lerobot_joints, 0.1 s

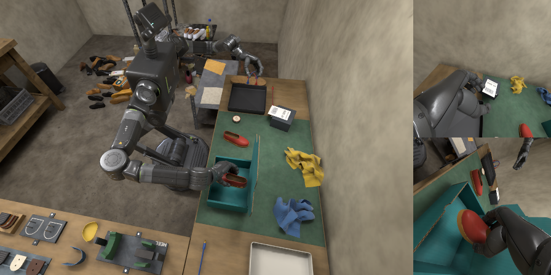R joints 57 89 -60 95 129 -51 -108, 461 -444 134, 57 -5 -82, 9 100 1, 41, tips 15 15 124, 21 73 125, 4 70 125, -12 67 121, -27 68 110. L joints 50 48 -31 122 49 -68 91, 519 139 251, 27 -75 -61, -94 -34 0, 39, tips 15 -20 124, 21 -74 125, 4 -74 126, -12 -75 122, -27 -77 109. Torso joints 265. Base. Camera 479 -822 981, -16 56 -81, 98 19 -5
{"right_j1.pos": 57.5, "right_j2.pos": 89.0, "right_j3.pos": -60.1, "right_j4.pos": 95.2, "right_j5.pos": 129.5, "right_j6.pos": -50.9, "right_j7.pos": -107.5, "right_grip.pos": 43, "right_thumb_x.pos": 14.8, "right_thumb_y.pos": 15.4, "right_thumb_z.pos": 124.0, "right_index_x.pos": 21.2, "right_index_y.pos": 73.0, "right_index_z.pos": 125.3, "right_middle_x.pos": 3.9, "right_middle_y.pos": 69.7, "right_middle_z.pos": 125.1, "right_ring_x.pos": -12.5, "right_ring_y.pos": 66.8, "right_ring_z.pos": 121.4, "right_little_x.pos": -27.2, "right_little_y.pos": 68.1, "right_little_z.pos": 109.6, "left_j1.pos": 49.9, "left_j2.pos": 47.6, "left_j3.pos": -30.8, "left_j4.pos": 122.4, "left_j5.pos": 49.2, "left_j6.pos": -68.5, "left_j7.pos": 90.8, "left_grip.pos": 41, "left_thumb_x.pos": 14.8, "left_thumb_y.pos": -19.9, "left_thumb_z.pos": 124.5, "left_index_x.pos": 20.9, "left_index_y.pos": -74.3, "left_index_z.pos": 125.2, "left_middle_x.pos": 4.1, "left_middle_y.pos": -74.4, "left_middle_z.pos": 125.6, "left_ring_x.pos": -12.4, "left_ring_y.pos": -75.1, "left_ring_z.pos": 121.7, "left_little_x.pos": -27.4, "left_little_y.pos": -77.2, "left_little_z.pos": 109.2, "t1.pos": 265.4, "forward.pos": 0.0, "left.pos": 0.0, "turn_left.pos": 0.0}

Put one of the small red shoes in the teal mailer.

{"right_j1.pos": 57.6, "right_j2.pos": 86.5, "right_j3.pos": -59.0, "right_j4.pos": 85.4, "right_j5.pos": 133.7, "right_j6.pos": -60.1, "right_j7.pos": -118.1, "right_grip.pos": 28, "right_thumb_x.pos": 15.6, "right_thumb_y.pos": 32.4, "right_thumb_z.pos": 121.0, "right_index_x.pos": 21.0, "right_index_y.pos": 64.0, "right_index_z.pos": 123.4, "right_middle_x.pos": 4.1, "right_middle_y.pos": 63.5, "right_middle_z.pos": 123.3, "right_ring_x.pos": -12.5, "right_ring_y.pos": 65.0, "right_ring_z.pos": 120.6, "right_little_x.pos": -27.1, "right_little_y.pos": 67.9, "right_little_z.pos": 109.6, "left_j1.pos": 49.8, "left_j2.pos": 47.6, "left_j3.pos": -30.8, "left_j4.pos": 122.4, "left_j5.pos": 49.2, "left_j6.pos": -68.4, "left_j7.pos": 90.8, "left_grip.pos": 42, "left_thumb_x.pos": 14.7, "left_thumb_y.pos": -19.5, "left_thumb_z.pos": 124.5, "left_index_x.pos": 20.9, "left_index_y.pos": -74.3, "left_index_z.pos": 125.6, "left_middle_x.pos": 4.1, "left_middle_y.pos": -74.6, "left_middle_z.pos": 125.6, "left_ring_x.pos": -12.5, "left_ring_y.pos": -74.9, "left_ring_z.pos": 121.7, "left_little_x.pos": -27.4, "left_little_y.pos": -77.0, "left_little_z.pos": 109.2, "t1.pos": 265.4, "forward.pos": -0.1, "left.pos": 0.0, "turn_left.pos": 0.0}
